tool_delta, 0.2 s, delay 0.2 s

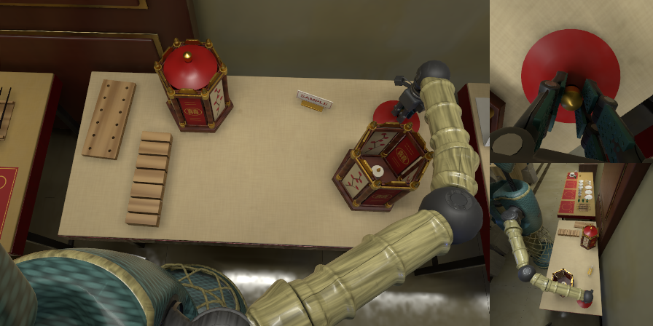R 518 1181 607, 0 100 1, 88 -1 47, 23. Base. Camera 1252, -1 94 34, 100 1 0

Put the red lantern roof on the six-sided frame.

R500501475500500500477
